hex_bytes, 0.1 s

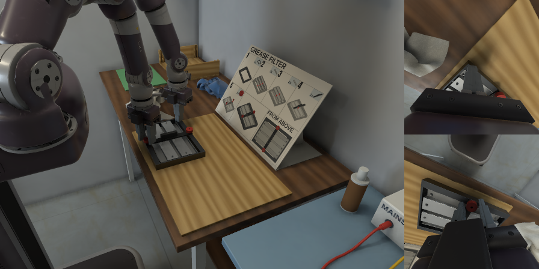R -181 556 797, 0 100 0, -87 0 50, 33. L -84 568 951, 0 100 0, 84 0 -54, 0. Base. Camera 613, 0 56 83, 100 0 0

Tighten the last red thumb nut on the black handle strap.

800800800800800800A56800800800800800800FF5800800800
